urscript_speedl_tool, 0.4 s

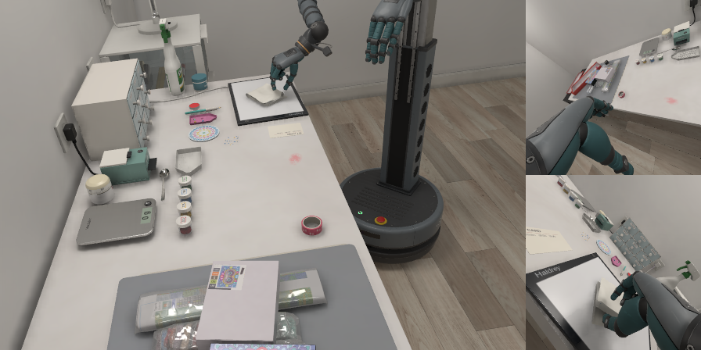R 2 667 1461, -28 96 3, -88 -25 -41, 16, tips 15 25 124, 15 69 125, 6 44 74, -10 40 66, -21 39 59. L 250 410 1065, 0 100 0, 62 0 79, 96, tips 15 12 123, 21 -106 124, 4 -106 125, -13 -107 122, -28 -104 102. Camera 1459, -5 58 82, 100 9 0

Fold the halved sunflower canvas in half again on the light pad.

speedl(in_tool([-0.036, 0.013, -0.016, 0.25, 0.12, 0.49]), a=5) # right
rq_move(222) # right
set_thumb([-0.002, 0.005, 0.000]) # right
set_index([0.002, -0.005, 0.000]) # right
set_middle([0.000, 0.000, 0.000]) # right
set_ring([0.000, 0.000, 0.000]) # right
set_little([0.000, 0.000, 0.000]) # right
speedl(in_tool([0.001, 0.000, 0.000, 0.00, 0.00, 0.00]), a=5) # left
rq_move(0) # left
set_thumb([0.000, 0.000, 0.000]) # left
set_index([0.000, 0.000, 0.000]) # left
set_middle([0.000, 0.000, 0.000]) # left
set_ring([0.000, 0.000, 0.000]) # left
set_little([0.000, 0.000, 0.000]) # left
